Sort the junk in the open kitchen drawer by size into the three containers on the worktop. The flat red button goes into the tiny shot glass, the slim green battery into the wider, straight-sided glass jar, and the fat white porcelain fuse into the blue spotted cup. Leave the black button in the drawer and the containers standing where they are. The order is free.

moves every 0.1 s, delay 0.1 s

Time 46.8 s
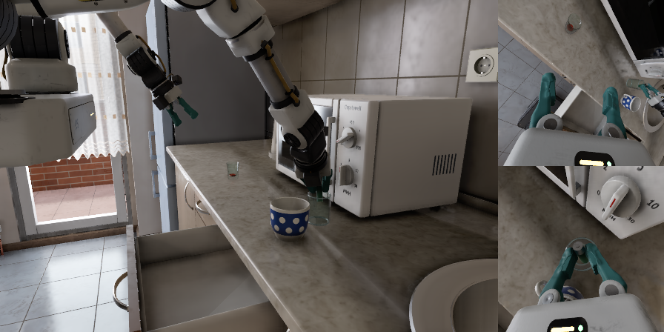C514 R543555431531577556594483471012e481459372 L457521494554582519570468436072e382417469

hold
hold
R499499499500500500510
R499499499500500500509
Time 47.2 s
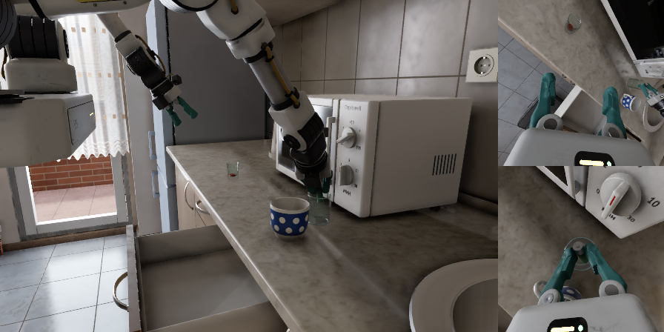C514 R543555430532577556594483470012e481459372 L457521494554582519570468436072e382417469

hold
hold
hold
hold
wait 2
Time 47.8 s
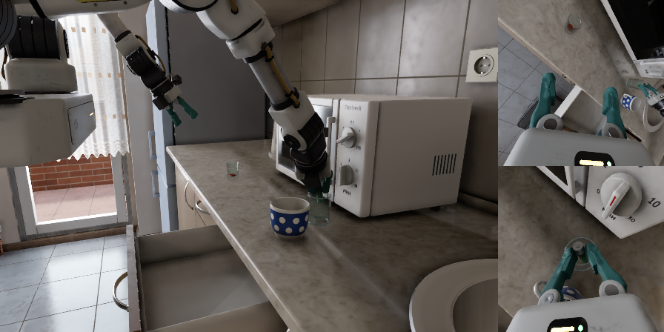C514 R543555430531577556594483470018e481459372 L457521494554582519570468436072e382417469

hold
hold
hold
hold
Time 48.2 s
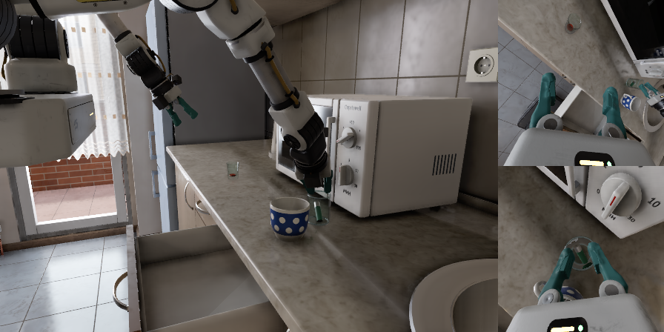C514 R543555430531577556594483470021e481459372 L457521494554582519570468436072e382417469

R496481496501500500540
R491464492501500500540
R481459485500500500540
R469469479500500500540
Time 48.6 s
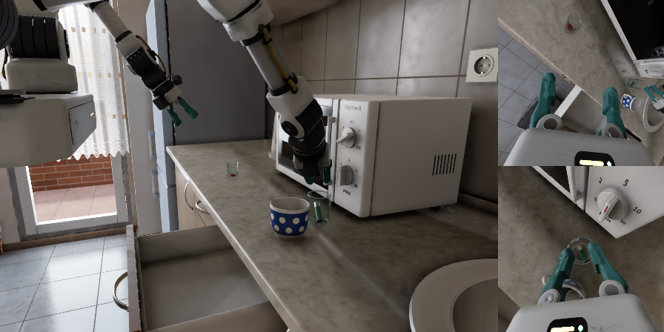C514 R540545428532576556594483470021e479448368 L457521494554582519570468436072e382417469

R462476474500500500540
R462480474500499500540e488468474
R474488483500499501516e487477493
R487495494
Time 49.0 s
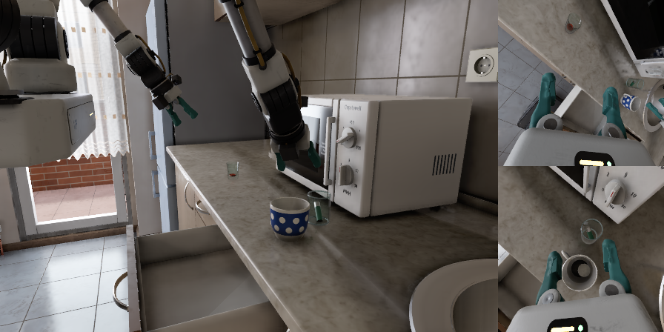C514 R528537419532576556594483470061e476437358 L457521493554582519570468436072e382417469

R496500499
hold
hold
hold
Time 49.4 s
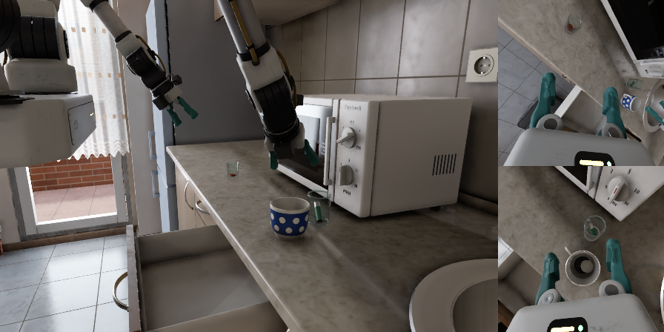C514 R527537419531577556594484470072e474435358 L457521494554582519570468436072e382417469

hold
hold
hold
hold
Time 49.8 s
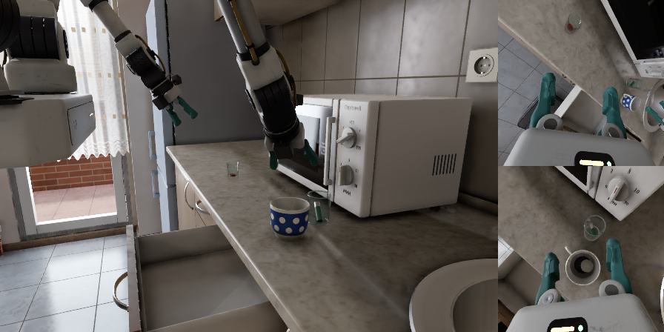C514 R527537419531577556594484470072e474435358 L456521493554582519570468436072e382417469

hold
hold
hold
hold
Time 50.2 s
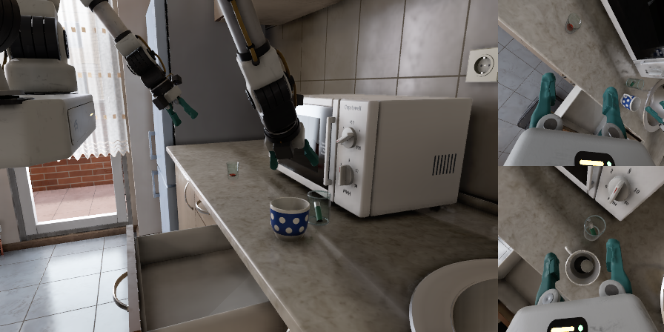C514 R527537419531577556594484470072e474435358 L457521493554582519570468436072e382417469

hold
hold
hold
hold
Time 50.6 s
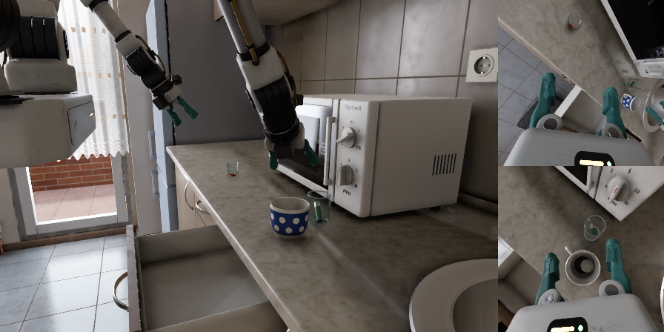C514 R527537419531577556594484470072e474435358 L457521493554582519570468436072e382417469

done
